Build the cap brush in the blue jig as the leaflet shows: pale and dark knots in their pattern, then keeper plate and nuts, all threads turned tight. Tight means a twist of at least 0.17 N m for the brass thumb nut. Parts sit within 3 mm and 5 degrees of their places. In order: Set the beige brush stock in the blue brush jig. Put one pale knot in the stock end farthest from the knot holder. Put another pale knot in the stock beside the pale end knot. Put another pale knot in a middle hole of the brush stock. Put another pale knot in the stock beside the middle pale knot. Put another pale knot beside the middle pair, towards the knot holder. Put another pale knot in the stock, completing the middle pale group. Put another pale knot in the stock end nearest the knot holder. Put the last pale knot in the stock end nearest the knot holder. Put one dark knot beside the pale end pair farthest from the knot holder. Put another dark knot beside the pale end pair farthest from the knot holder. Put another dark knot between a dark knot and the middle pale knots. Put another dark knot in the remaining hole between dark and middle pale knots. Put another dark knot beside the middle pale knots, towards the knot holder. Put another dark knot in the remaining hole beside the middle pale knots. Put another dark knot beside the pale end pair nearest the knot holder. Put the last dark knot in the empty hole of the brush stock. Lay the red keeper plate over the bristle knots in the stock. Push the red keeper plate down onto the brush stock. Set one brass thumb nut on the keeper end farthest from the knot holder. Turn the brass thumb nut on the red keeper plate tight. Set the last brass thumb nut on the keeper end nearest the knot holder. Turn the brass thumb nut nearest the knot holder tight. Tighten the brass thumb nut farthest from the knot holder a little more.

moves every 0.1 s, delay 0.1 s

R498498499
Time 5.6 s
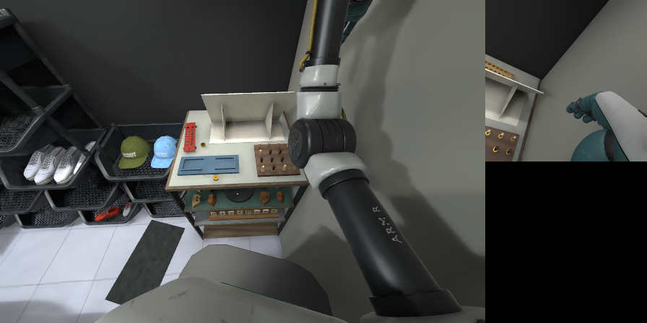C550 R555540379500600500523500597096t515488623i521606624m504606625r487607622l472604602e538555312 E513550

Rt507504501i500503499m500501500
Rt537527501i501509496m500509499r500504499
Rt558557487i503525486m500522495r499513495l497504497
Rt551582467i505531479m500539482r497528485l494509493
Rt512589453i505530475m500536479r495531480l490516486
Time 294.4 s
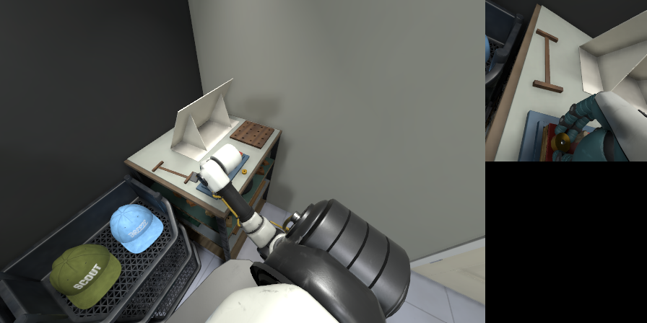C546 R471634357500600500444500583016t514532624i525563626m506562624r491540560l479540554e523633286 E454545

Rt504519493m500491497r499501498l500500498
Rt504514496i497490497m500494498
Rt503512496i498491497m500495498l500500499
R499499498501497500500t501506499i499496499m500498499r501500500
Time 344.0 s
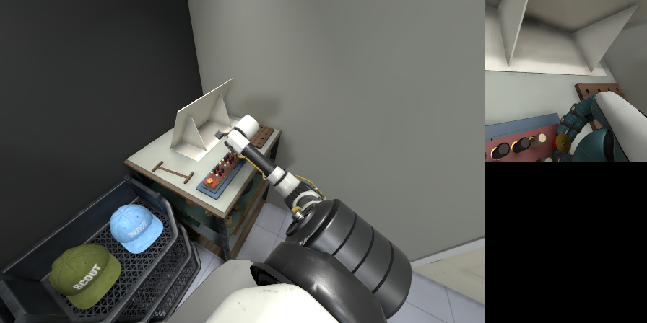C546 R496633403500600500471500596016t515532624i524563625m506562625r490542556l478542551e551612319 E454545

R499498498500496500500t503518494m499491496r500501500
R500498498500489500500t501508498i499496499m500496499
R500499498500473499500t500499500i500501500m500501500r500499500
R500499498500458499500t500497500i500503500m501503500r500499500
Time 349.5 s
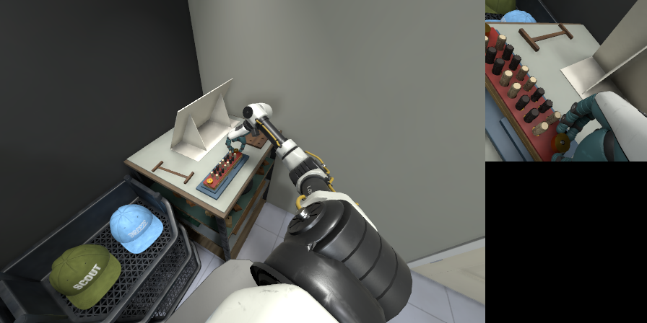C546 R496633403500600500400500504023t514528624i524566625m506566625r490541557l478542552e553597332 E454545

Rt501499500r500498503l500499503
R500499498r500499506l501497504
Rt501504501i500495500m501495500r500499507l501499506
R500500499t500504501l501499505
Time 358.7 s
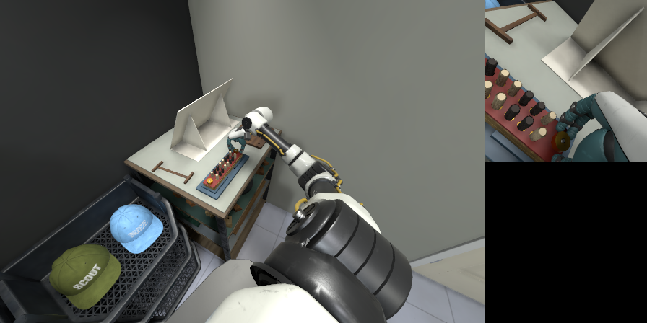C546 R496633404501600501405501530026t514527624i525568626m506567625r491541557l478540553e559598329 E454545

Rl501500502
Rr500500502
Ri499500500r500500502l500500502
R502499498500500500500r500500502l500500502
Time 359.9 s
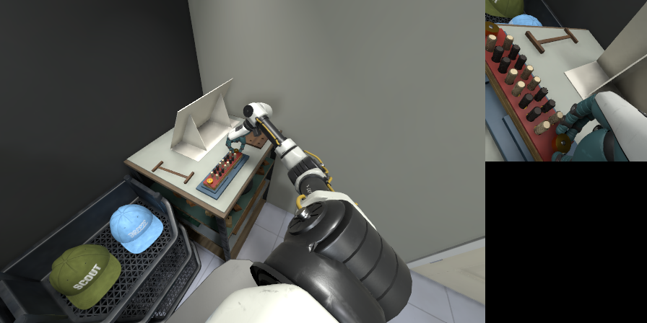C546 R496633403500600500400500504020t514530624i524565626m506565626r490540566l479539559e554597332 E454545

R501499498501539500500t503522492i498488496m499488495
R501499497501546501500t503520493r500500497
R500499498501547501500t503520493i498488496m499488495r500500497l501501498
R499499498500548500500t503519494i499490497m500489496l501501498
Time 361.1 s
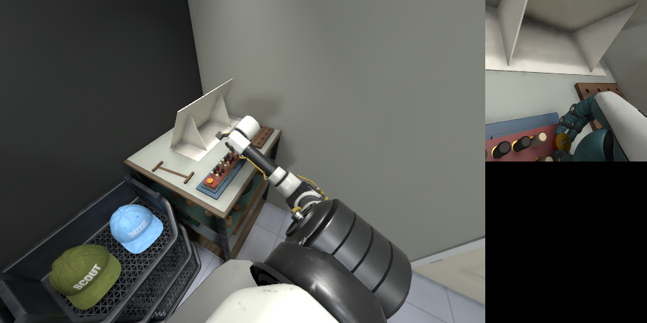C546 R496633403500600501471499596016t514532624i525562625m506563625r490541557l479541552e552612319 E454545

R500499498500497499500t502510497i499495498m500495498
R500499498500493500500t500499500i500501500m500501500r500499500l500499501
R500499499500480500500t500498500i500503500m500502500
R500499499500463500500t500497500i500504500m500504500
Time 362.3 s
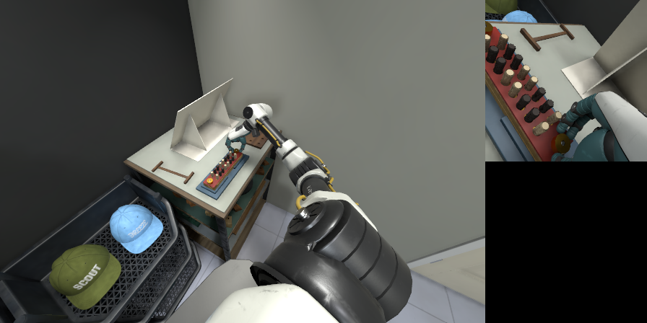C546 R496633403500600500400500503025t515527624i524567625m506567625r491540563l478539556e553597332 E454545

Rr500500502
Rr500500502l500500502
hold
hold
Rl501500501
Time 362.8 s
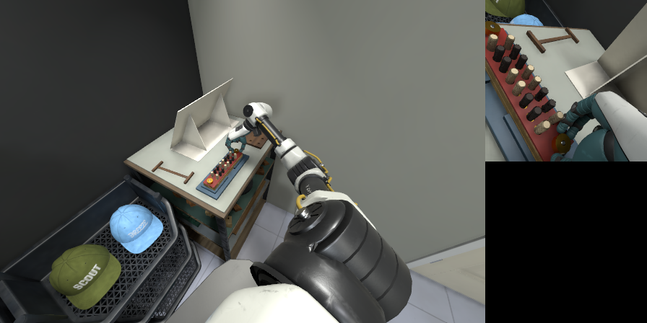C546 R496633403500600500400500503025t515527624i524567625m506567625r490540566l478539559e553597332 E454545

R501500497
hold
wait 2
R500498498t500503500i500495500m500495500
hold
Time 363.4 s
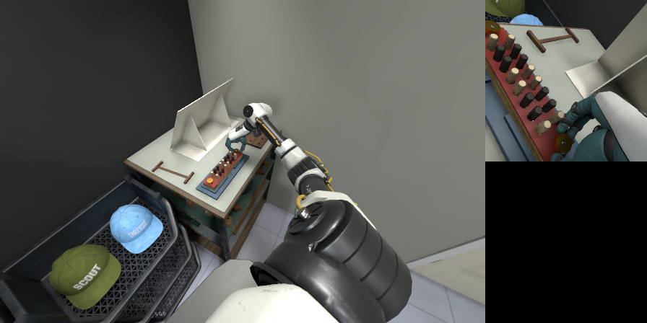C546 R496634403500600500400500503025t515527624i524567625m506567625r490540566l479539559e553597332 E454545

Rt500503500i500495500
R501499498500504500500t500499500i500499500m500495500
R502499498500519500500
R502499497501535500500i500498500m501500500
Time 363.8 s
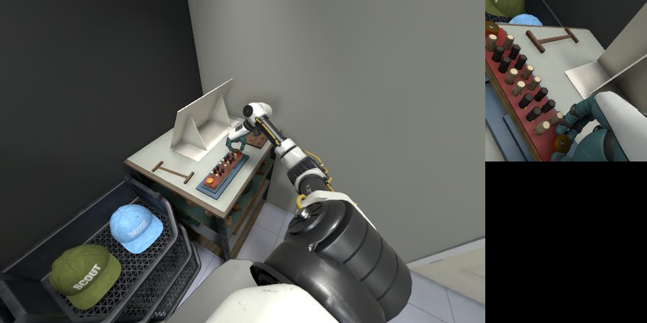C546 R496633403500600500400500507020t515528624i524563626m506562626r490540566l479539559e555597331 E454545

R502499497501544500500t501509498i499494498m500497498r500500499l500500499
R501499497501546500500t501517496i498490497m500492496r500500497l500500497
R500499498500547500500t502522493i498488496m499488495
R500499498501550500500i498488496r500500497
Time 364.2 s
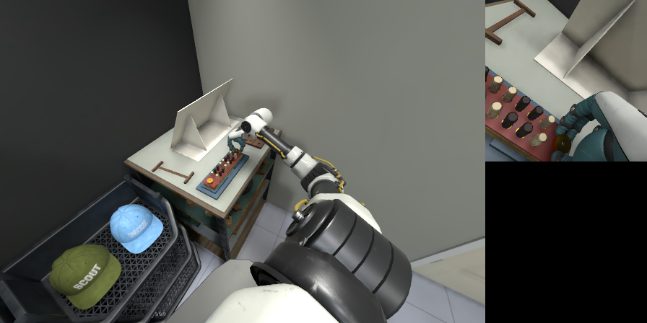C546 R496633403501600500420500560017t515531624i524562625m506563626r490540564l479539558e563601325 E454545

R500499498501553500500t502520493i498488496m499487494r500500497l501500498
R500499498501542500500t501517494i498490496m500489495l501501498
R500498498501521500500t502519493i498488496m500488494r500500497l501501498
Rt502520493r500500497l500500498
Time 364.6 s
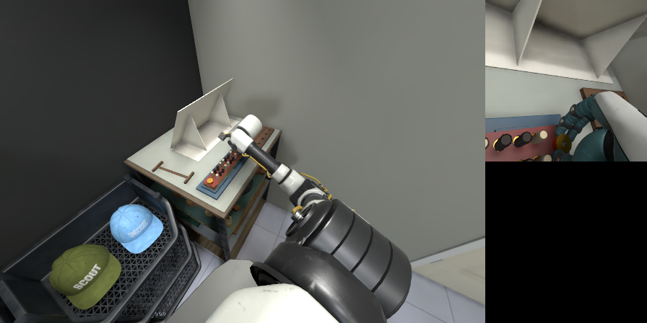C546 R496633403500600500469500595016t515531624i524561625m506563626r491540561l479540555e552612319 E454545

R502498498500500500500t502516495i498491497m499489496l500500498
Rt502514496i498492498m499490497r499501497l500500498
R501499498t502517495i497491497m499489496
Ri498491497m500490496
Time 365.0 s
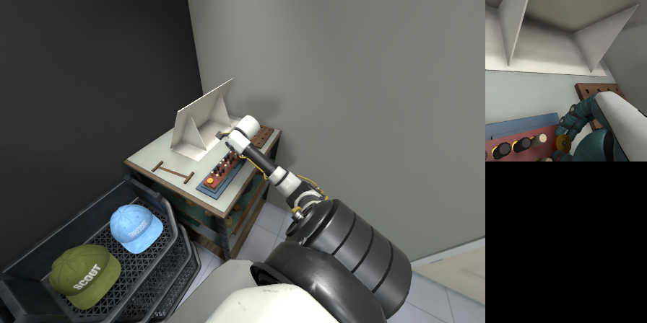C546 R496633403500600500470500596016t515531624i524561626m506563626r490540558l479540552e553612319 E454545

R501499498500497499500t501508498i499496499m500495498r500500501
R501499498500493499500t500499500i501500500m500501500l500500501
R501499499500478500500t500497500i500502500m500502500
R501500499500461500500t499496500i500503500m500503500
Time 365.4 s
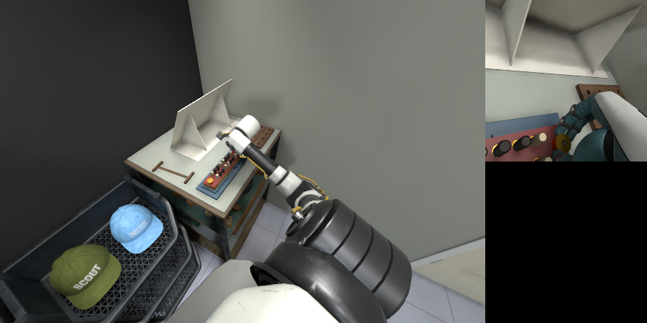C546 R496633403501600500464500593019t516530624i525563626m506564626r490540558l479540553e556609320 E454545

R502499499500452500500
R501499499500452500500
R500498499500453501500t500501500i500500499
R500498498500454501500t500501500i500499499
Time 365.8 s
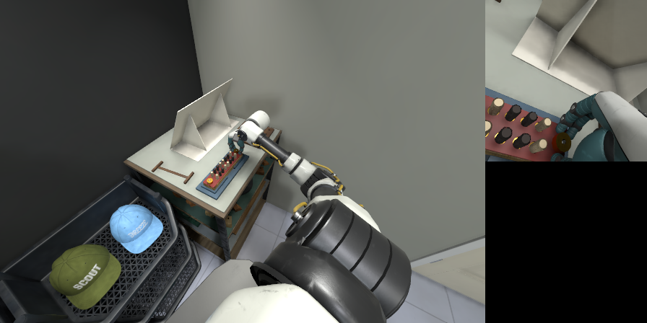C546 R496634403501600500417501555025t515527624i525566626m506567626r490540558l478540553e562599327 E454545

R500498498500454501500i500501499m500501499r500500502l500500502
R500498498500465501500t500499500r500499504l500499504
R499498497500481501500t500499500i499501500l501499503
Rr500500503l501499502
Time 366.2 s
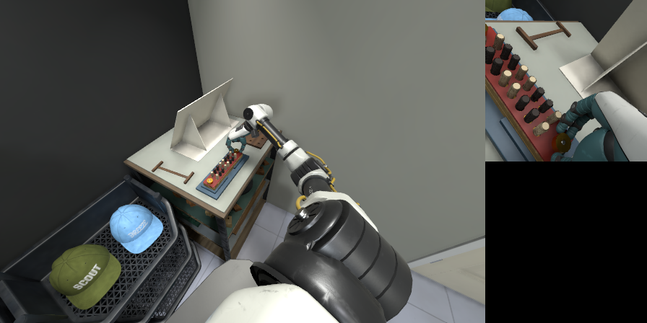C546 R496633403500600500400500505025t515528624i525566625m506568625r490540561l478540556e553597332 E454545

Rr500500503l500500502
Rm500499500r500500502l500500502
Rr500500502
Rr500501502l500500502
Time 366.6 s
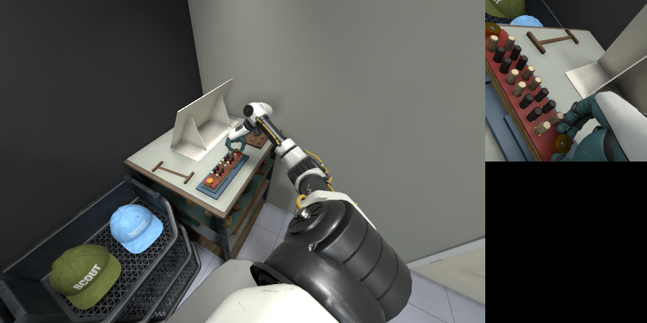C546 R496633403500600500400500503025t515527624i524567625m506567625r490540564l479539558e553597332 E454545

Rt500504500i500496500m500495500
R501500499
R501500499501501499500i500496500m500495500
R501500498t500498500i500501500m500495500
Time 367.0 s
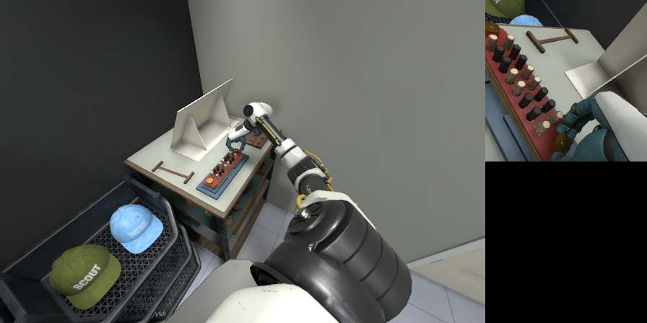C546 R496633404500600500400500503019t515530624i524564625m506563625r490541566l478539560e552597332 E454545

R502500498500512500500t499500500i500499500m500499500
R502500498500529500500t501509498i499495499m500496498r500500499l501500499
R502499497500542500500t502517495i499491497m499493496r500500497l501500497
R501498496501546500500t503522493i498489497m499489495
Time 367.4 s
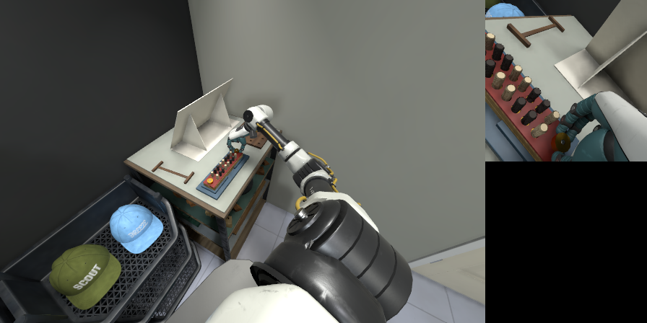C546 R496634403501600500406501535017t514531624i524564625m506562625r490541565l479539559e560598328 E454545

R500498497501546501500t503520493i498489496r500500497
R499498497501548501500i498488496m500489495r500500497l501500498
R499498497501553500500l501500498
R499498497501549500500r500500497l501500498
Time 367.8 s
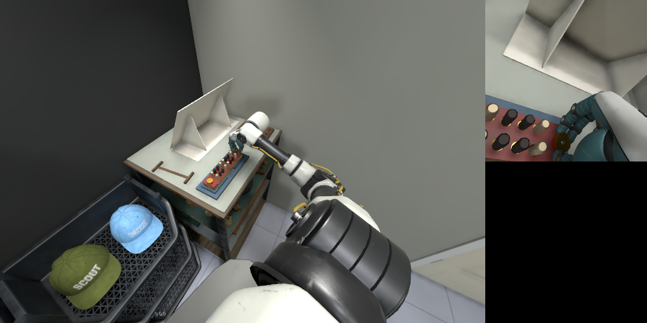C546 R496634403500600500447500585015t515532624i524563625m506561625r490540561l479539556e560606322 E454545

R499498498501531500500r500500497l500500498
hold
Rt503518494i498489497m499490496r499501497l500500498
Rt502513496i498491498m499493497l500501498
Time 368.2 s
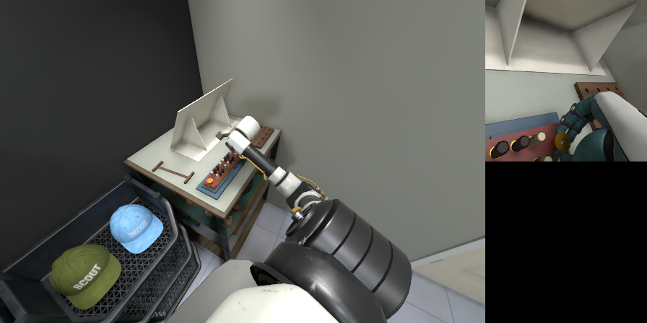C546 R496634403500600501471499596015t515532624i524563625m506561625r490540558l479539553e552612319 E454545

hold
Rr500501499l500501499
Rl500501499
R499497499
Rr500501499l500501499
hold
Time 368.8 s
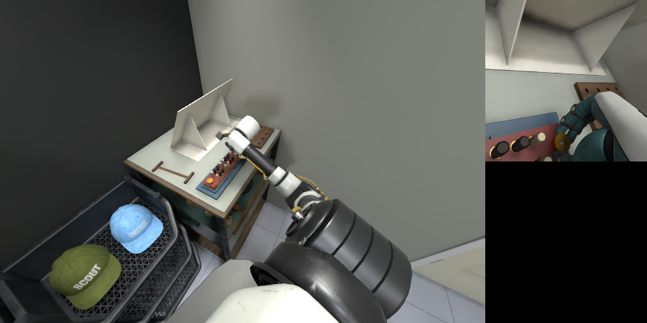C546 R496633403500600501471499596016t514531624i524563626m506561625r490542557l478541551e552612319 E454545

hold
R500499498500496500500t501509498i499495499m500496499
R500499498500489500500t500501500i500499500m500499500
R501499498500473500500t500498500i500502500m500502500
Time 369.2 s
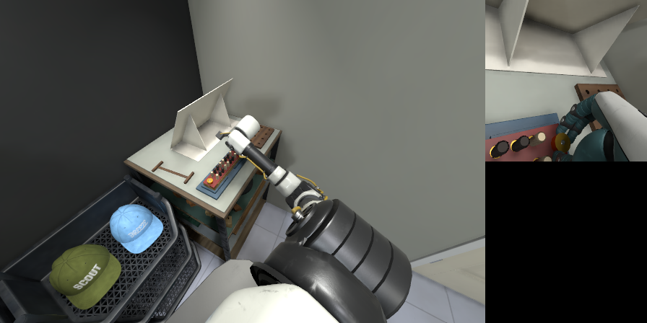C546 R496633403500600501465500594017t515531624i523564626m506561625r490542556l478542551e554611320 E454545

R501499498500458500500t500496500i500503500m500504500
R501498498500452500500i500503500
R500498498500452500500t500498500
R500499498500453500500
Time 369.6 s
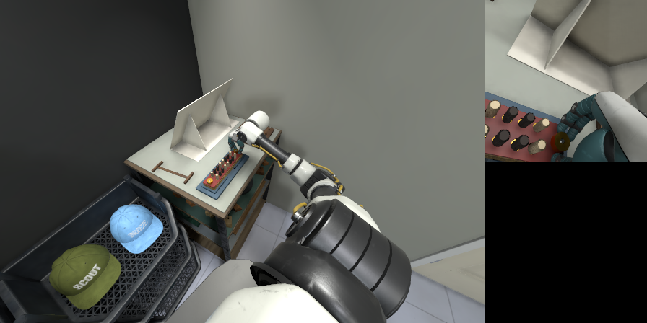C546 R496633404501600501419500558024t515527624i524567626m506565626r490542556l478542551e563600326 E454545

R500499498499453500500m500501500r500499501l500499501
R500499498499456500500m500502500r500500503l501498503
R499499497500469501500i500500499r500499503l501498503
Ri500499499
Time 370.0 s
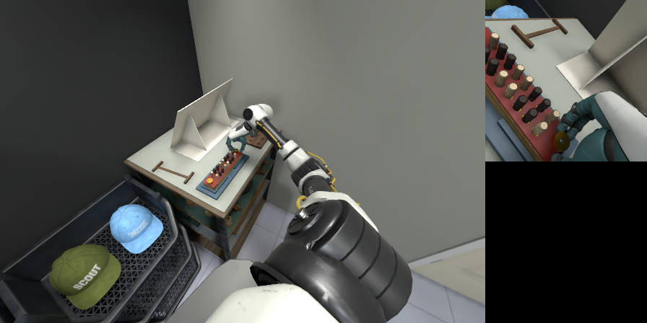C546 R496633404500600500400500506025t515527624i524568626m506567626r490542558l479540553e553597332 E454545

Rr500500502l501499502
Rr500500502l501499503
R501499498l500500505
Rm501500500r500500502
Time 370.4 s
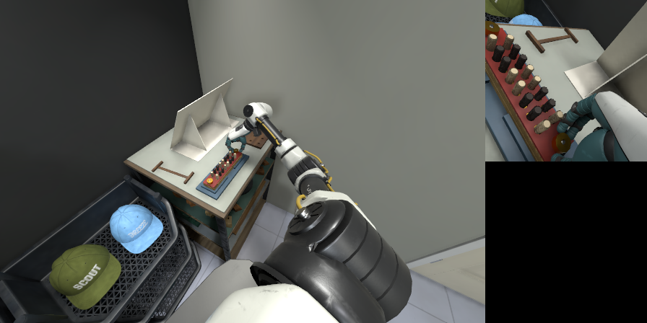C546 R496633404500600500400500503025t515527624i524567625m506567626r490541561l479539556e553597332 E454545

Rr500500502
hold
R501500497r500500502
Rr500500502
hold
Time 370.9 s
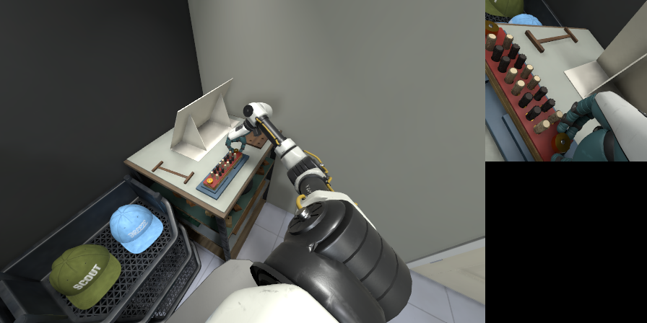C546 R496633404500600500400500503025t515527624i524567625m507567626r490541563l478539559e553597332 E454545

Rr500499502
hold
Rt500504500i500496500m500494500l500500501
hold
R500498498t500504500i500495500m500499499
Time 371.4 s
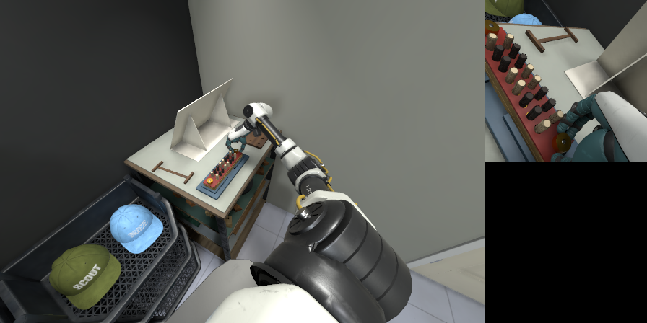C546 R496633404500600500400500503021t515529624i524565625m507564626r490540566l478539560e553597332 E454545

Rt501500500i500499500m500498499
R501499498500509500500t501508498i499497499m499495498r500500499l501500499
R501499497500525500500t501515495i499493498m499491497r500500497l501500497
R501499497501539500500t501514496i499494498m499493498
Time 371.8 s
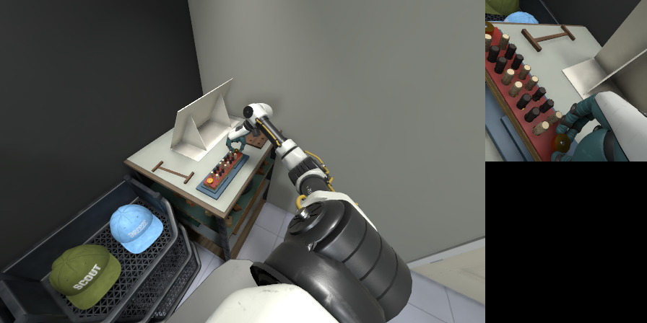C546 R496633404500600500401500511018t515530624i524564625m506562625r490540565l479539559e554597332 E454545

R501499497501545500500t502515496i499493498m500494498r500500497
R500498497501546500500t502514496r500500497l500500498
R499499498500547501500t502516495i498491497m500492497l501500498
R499499498500551501500t503518494i498490497m500491496r500500497l501500498
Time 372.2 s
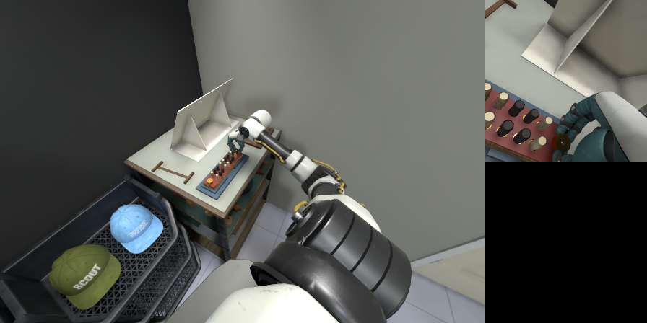C546 R496633403501600501424500565016t514532624i524564625m506562625r491540561l479539556e563600325 E454545

R499498498500551500500t503520493i498489497m500490496r500500497l500501498
R499498497500533500500l500500498
R499498498500514500500r499501498l500500498
Ri498490496r499501498l500501498
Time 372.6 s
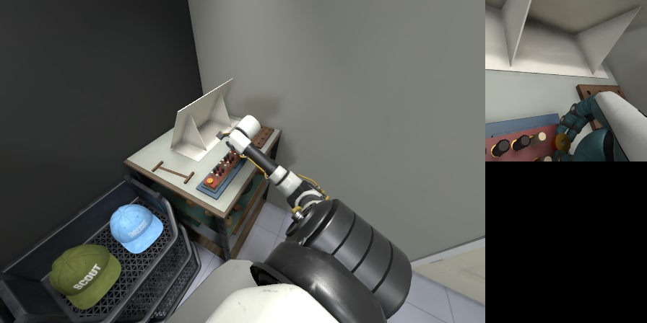C546 R496633403500600500470500595016t514532624i524563625m507562625r491540558l479540553e553612319 E454545

hold
Rt503516495i498492497m499493497r500501499
R500499498500499499500t502509498i499496499m500496499
R500499498500495499500t500502500i500499500m500499500
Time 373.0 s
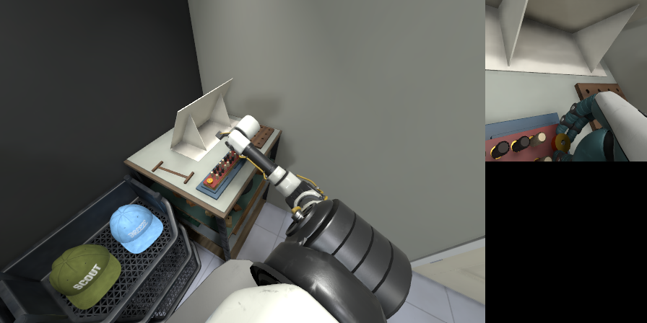C546 R496633403500600500470500595016t514531624i524564625m506562625r490541557l479541552e552612320 E454545

R500499498500487500500t500499500i500501500m501501500r500499501
R500499498500470500500t500497500i500503500m500503500
R500499498500456500500i500503500m500503500
R501499499500451500500
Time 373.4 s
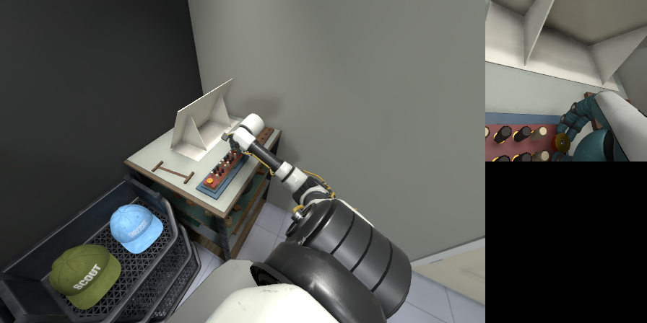C546 R496633403501600500445500584021t514529624i524566625m506564626r490540557l479541552e557608321 E454545

R501499499500453501500i500500499
R500498499500454501500i500499500
R500499498500455500500t500499500m500502499r500500502l500498503
R500498497500458500500i500500501
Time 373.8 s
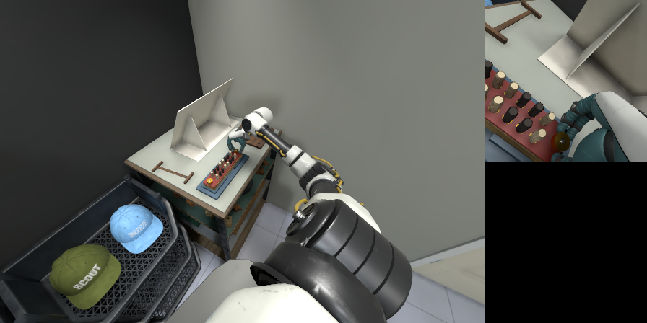C546 R496633404501600500404501527024t514528624i524567625m506566625r490540558l479541552e558597329 E454545

R500499497500473501500m500501500
R500499497500488501500r500500502l501500502
Rr500501503
Rr500500504
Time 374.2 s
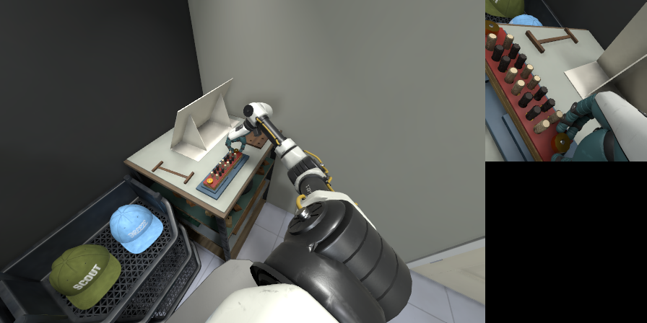C546 R496633403500600500400500502025t514527624i524567626m506567625r490540561l479539556e553597332 E454545

Rt501501500i499497500m500499500r500500504l500500504
R500499497t501505500i499493500m500495500r500500504
R499499497500501499500m500495500
Rt500504500i500498499m500495500
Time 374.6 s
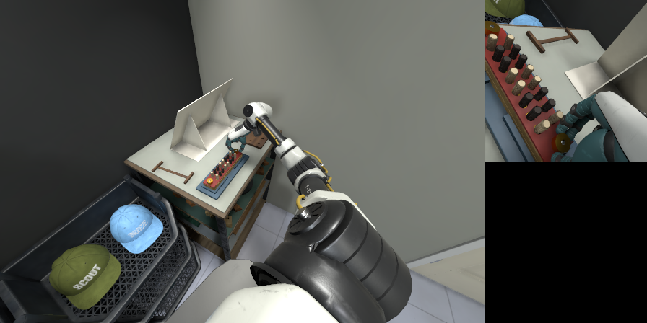C546 R496633403500600500400500503020t515529625i524563626m506564626r490540566l479539559e552597332 E454545

R500500497500501500500t500504499i500495499m500498499
R501500497501512500500t501514496i499492497m500495497r500500498l500500498
R502500497501529500500t503522492i498488496m499491495r500500497l501500497
R501499497501542500500t503522492
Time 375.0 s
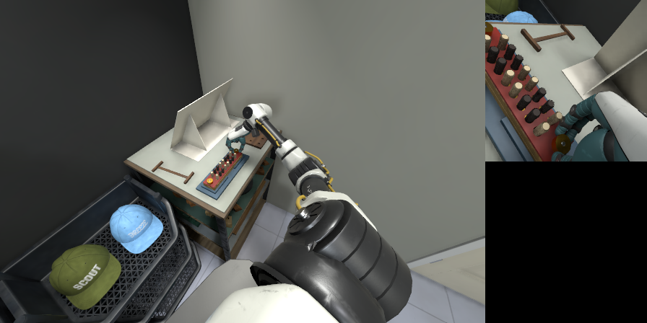C546 R496633403501600500402501520017t514531624i524561625m507563625r490541564l479539558e557597330 E454545

R501499498500546501500t504522492i498489496m499490496r500500497l501501497
R500499498500547501500t504521493i498488496m500489496r500500497
R500499498500548500500l500500498
R500499498501552500500r499500497l500500498
